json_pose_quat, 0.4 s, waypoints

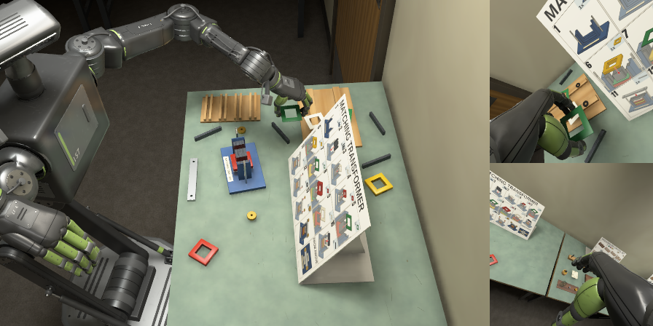R 288 -400 499, 0 0 -100, 100 0 0, 96, tips 15 -12 123, 21 106 124, 4 106 125, -13 107 122, -28 104 102. L 573 339 129, -6 11 -99, -96 -28 3, 57, tips 15 -10 125, 23 -83 126, 7 -82 126, -10 -41 60, -21 -41 54. Base. Camera 717 -768 1234, -17 62 -77, 98 19 -6
{"right": {"position": [0.288, -0.400, 0.499], "rotation": [0.001, -0.707, -0.707, 0.000], "gripper": 0.096, "thumb": [0.015, -0.012, 0.123], "index": [0.021, 0.106, 0.124], "middle": [0.004, 0.106, 0.125], "ring": [-0.013, 0.107, 0.122], "little": [-0.028, 0.104, 0.102]}, "left": {"position": [0.573, 0.339, 0.129], "rotation": [0.024, -0.799, 0.598, 0.057], "gripper": 0.057, "thumb": [0.015, -0.010, 0.125], "index": [0.023, -0.083, 0.126], "middle": [0.007, -0.082, 0.126], "ring": [-0.010, -0.041, 0.060], "little": [-0.021, -0.041, 0.054]}, "base": [0.000, 0.000, 0.000]}

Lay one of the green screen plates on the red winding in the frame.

{"right": {"position": [0.287, -0.400, 0.499]}, "left": {"position": [0.460, 0.221, 0.112], "rotation": [0.028, -0.817, 0.565, 0.113], "gripper": 0.042, "thumb": [0.015, -0.015, 0.125], "index": [0.023, -0.081, 0.126], "middle": [0.007, -0.079, 0.125], "ring": [-0.010, -0.041, 0.061]}}
